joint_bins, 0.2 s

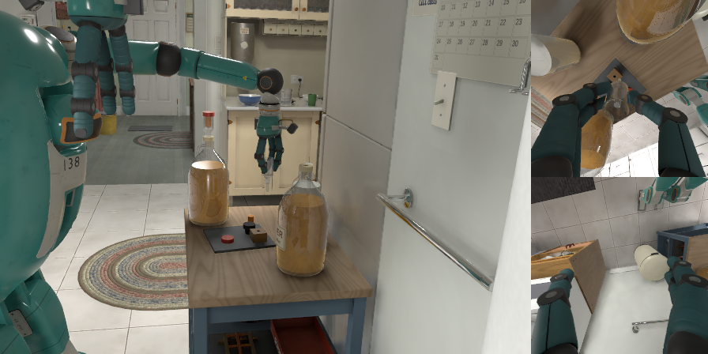R joints -27 113 65 115 -59 103 131, 297 -367 1154, 0 -1 -100, 0 100 -1, 126, tips 0 -75 146, 12 74 147, -12 74 147. L joints 74 69 -68 76 -90 81 -101, 535 396 889, 1 1 -100, -55 -83 -1, 22, tips 0 19 144, 12 -19 146, -12 -20 146. Torso joints 477. Base. Camera 440 -906 1238, 7 96 -28, 100 -6 3

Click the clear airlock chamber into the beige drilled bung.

128 128 128 128 128 128 128 255 128 128 128 128 128 128 128 128 128 146 120 131 121 130 146 133 15 128 128 128 128 128 128 128 128 128 128 128 128 128
